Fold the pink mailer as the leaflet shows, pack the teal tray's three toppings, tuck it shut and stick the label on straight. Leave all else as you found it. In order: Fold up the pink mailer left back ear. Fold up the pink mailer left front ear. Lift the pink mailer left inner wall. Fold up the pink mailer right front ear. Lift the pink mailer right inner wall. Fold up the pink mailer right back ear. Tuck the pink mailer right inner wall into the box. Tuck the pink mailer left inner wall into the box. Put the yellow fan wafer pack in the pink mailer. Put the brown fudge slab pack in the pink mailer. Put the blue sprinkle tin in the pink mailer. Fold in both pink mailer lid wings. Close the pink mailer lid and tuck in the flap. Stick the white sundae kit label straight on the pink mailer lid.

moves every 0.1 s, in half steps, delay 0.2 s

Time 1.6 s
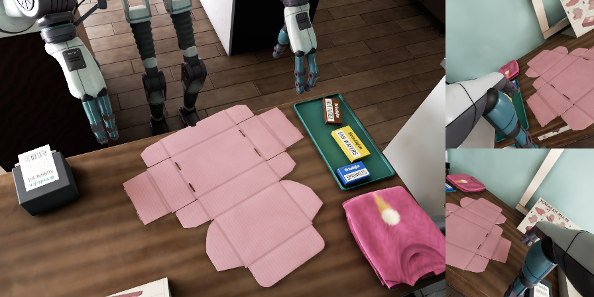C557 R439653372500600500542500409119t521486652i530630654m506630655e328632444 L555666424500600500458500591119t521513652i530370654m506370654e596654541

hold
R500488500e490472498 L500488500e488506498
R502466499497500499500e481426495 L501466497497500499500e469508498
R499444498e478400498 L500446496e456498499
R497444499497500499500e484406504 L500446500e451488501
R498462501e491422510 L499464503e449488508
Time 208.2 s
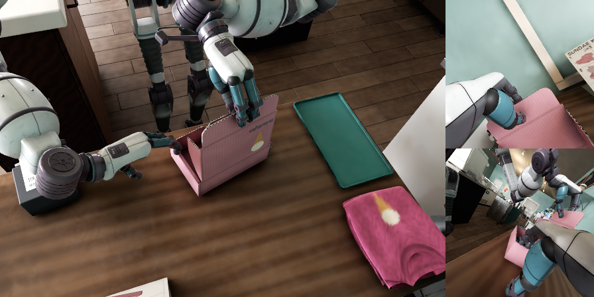C557 R465693364538589524576455547100t521498653i530618654m506619655e357631416 L517643363529585456453553571004t521455654i530429654m505433656e572647478

L491512515476498484500t501488497i500505498m501506498
L491512515476500484500t502477493i499512495m501509497
Rm500490501 L490514513476500484500t503470489i499517493m501511496
L493518509476500484500t503472489i499515493m501511495
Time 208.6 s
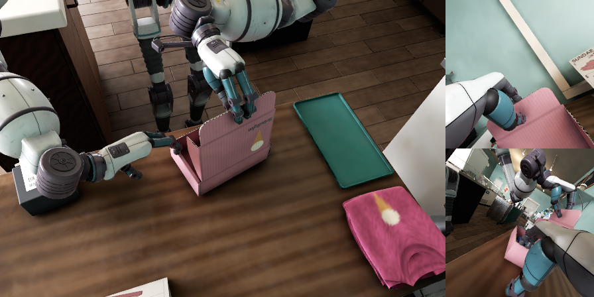C557 R465693364538589524576455547100t521498653i530618654m506619654e357631416 L515644366538572442460569560002t522454653i530431654m506433655e574649482

L496522506479500485500e505508513
L497526503480500484500t503474489m500512494e505506511
Rm501490501 L500530500479500485500e500508511
L507544491476500484500e496512512
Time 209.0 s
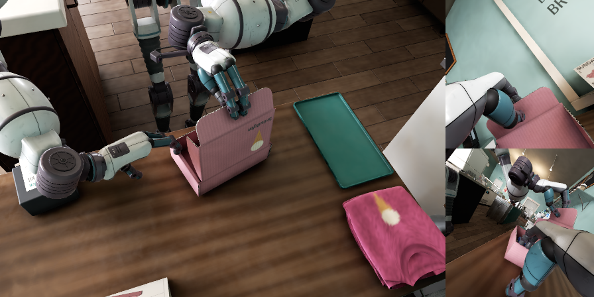C557 R465693364538590524576455547100t521498653i530618654m505619654e357631416 L513646368545557432468582548000t521451652i529432653m506433655e574651485

L513560479473500481500t504477491i500516494e493514509
Rm501490501 L520572470473500481500e488514503
Rm501489501 L524570464473500483500t504477490m502513494e486512497
L519546473485500489500
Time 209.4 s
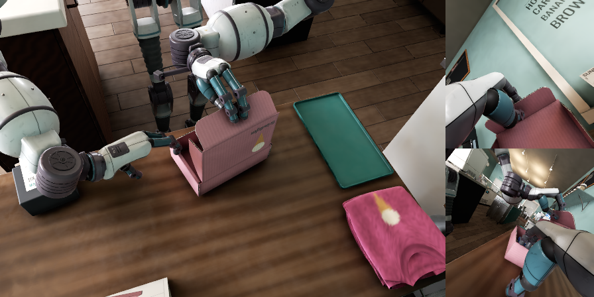C557 R465693364538590523577455547100t521498653i530618654m505619654e357631416 L514652366551537422480593531000t521450652i530432653m504432655e573653486

Rm501489501 L508530488
hold
L501518497
hold
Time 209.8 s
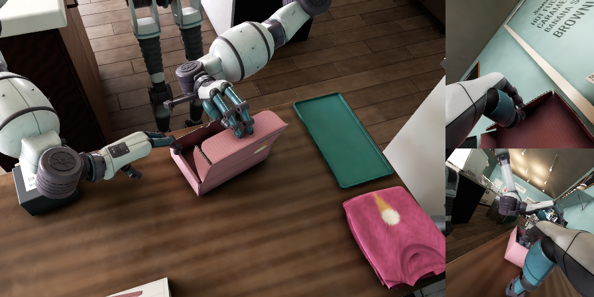C557 R465693364538589524576455547100t521498653i530618654m505618654e357631416 L517657362554523419487597519000t522450652i530431654m505429656e572653485

Le507484486
Rm502489501 Le514464470
Le515454463
Le514452462
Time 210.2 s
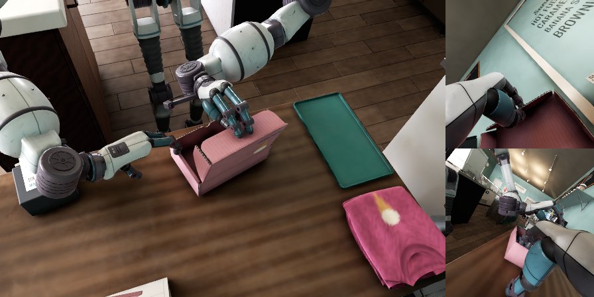C557 R465693364538589523576455546099t521498653i530618654m505618655e357631416 L517657362554523419487597519000t522449652i530430654m505429656e573649482

Le511452463
Le508452462
Rm501489500 Le505452461
Le502460469
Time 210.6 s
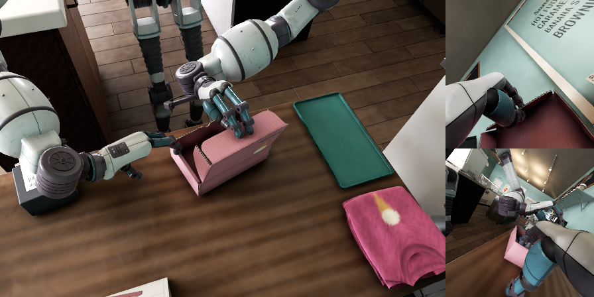C557 R465693364538589523577455546099t521498653i530618654m506618655e357631416 L517657362554523419487597519000t522449652i530430654m505429656e576638474

hold
hold
hold
L496506506515500509500t502482493i499513495m501512495e509512516
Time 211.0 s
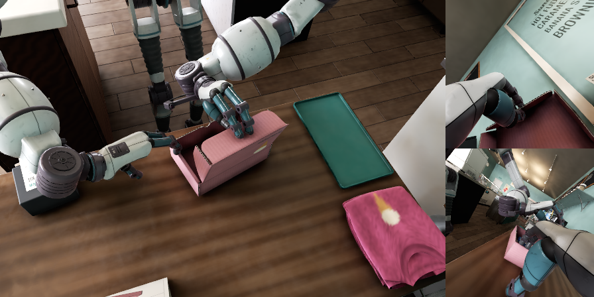C557 R465693364538589523576455546099t521498653i530618654m506618654e357631416 L517657362554523419487597519000t522449652i530430654m505429656e576633469

L490494513524500516500t501494498i500504499m500504499e514522529
L488488518527500519500t500501500i500499500m500499500
L488484518527500517500
L489478515524500516500
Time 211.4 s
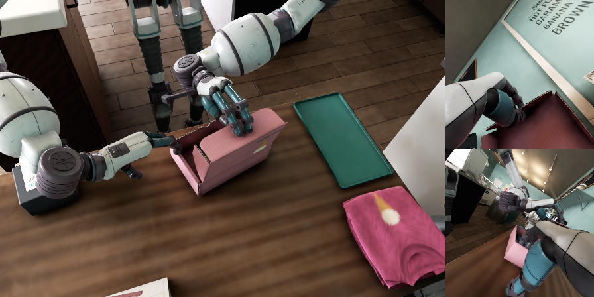C557 R465693364538589524576455546099t521498653i530618654m506618654e357631416 L516655364552534422481594528001t522450652i530429655m505428657e578635473

L488476518524500516500t500501500i500500499m500500499
Rm500490501 L477466533525500518500t500503500i500497500m500497500e506490500
L467456546525500518500t500508500i500493500m500492499e502490495
L469452541527500517500t500511501i500490501m501491499e496492491
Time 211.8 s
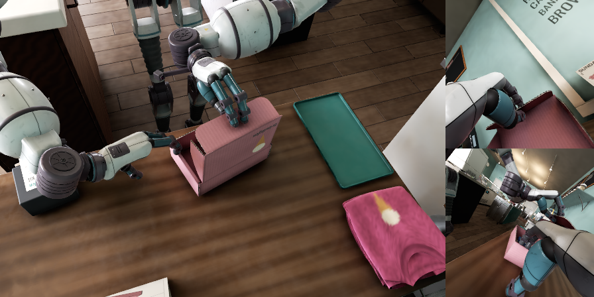C557 R465693364538590523576456547099t521498653i530618654m507618654e357631416 L513651369547553429471585544004t522452652i530428654m505427656e581634474

L478460524528500516500t500513501i500490500m501491499e493494488
Rm500490501 L492470501531500517500t500513501i500490500m501492499e492490486
L501480482532500519500t500512500i500490500m500491499e492490486
L508484473531498522500t500512500i500489500m500490500e492490486
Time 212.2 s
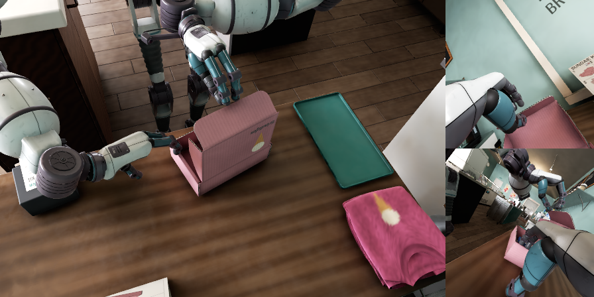C557 R465693364538590523576456547099t521498653i530618654m506618654e357631416 L507642377538571441461570560028t522465653i530416655m506416655e580632472

L509488470531498522500t500512500i500489500m500490500e491490484
L509486470530500520500t500512500i500489500m500490500e492486482
L507486471530502520500t500511500i500489500m500490500e495472478
L509486470532500519500t500511500i500489500m500489500e494470476
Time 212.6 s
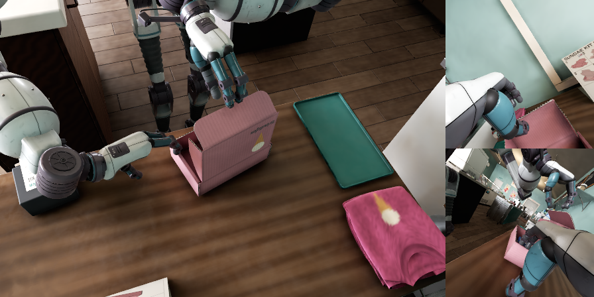C557 R465693364538590523576456547099t521498653i530618654m506618655e357631416 L508639373527588460451548573056t521480653i530402655m506404655e578629468

Rm500490500 L511482469531500522500t500511500i500490500m500489500e488476477
L509488470531500522500t500507500i500495500m500493500
L509486470530500520500
L508486468530500520500
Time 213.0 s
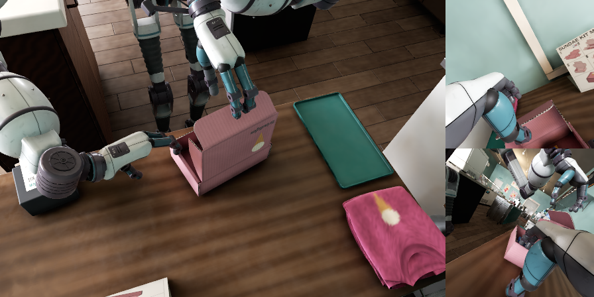C557 R465693364538590524576456547099t521498653i530618654m506618655e357631416 L509635368512598482446522581084t521494653i530389655m506390655e576624463

L510488468530500520500e480478474
L510492468530500520500e488464472
Rm500491501 L512494467530500520500e495450472
L514502462530500520500e496446474
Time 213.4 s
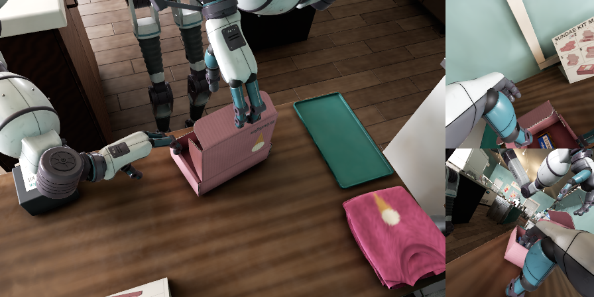C557 R465693364538590524576456547099t521498653i530618654m506618654e357631416 L510633362497600505445495583087t521496653i530388655m506388655e572619457

L520516455527500519500e496446476
L527546450519500514500e507450486
L529566451e511468495
L522550469e509490501
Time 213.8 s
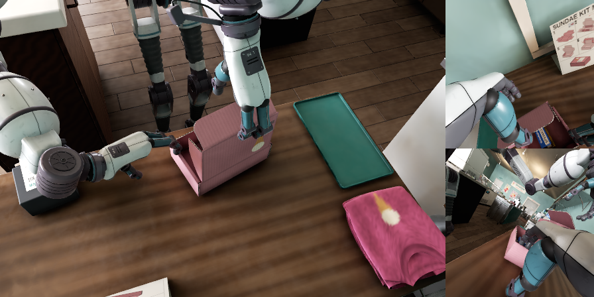C557 R465693364538590524576456547099t521498653i530618654m506618654e357631416 L513634355484595526447469579087t521496653i530388655m506388655e571607452

L510522487
hold
hold
Rm500490500
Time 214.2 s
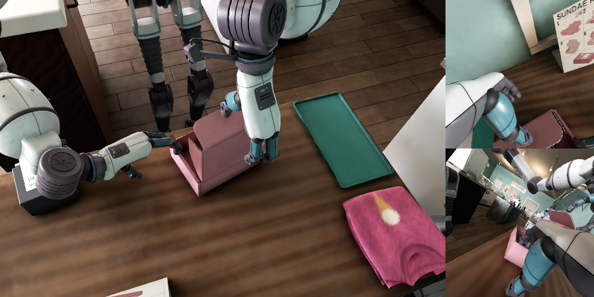C557 R465693364538589524576455547099t521498653i530618654m506618655e357631416 L516642350482595527448467579087t521496653i530388655m506388655e572605452

hold
L498506496
L498506496
hold
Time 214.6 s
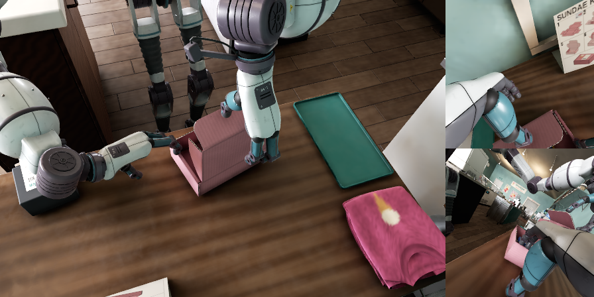C557 R465693364538590524576455547099t521498653i530618654m506618654e357631416 L516642350482595527448468579087t521496653i530388655m506388655e572606452

hold
Rm500490501 L495516504
L489530509
L484538513503502501500
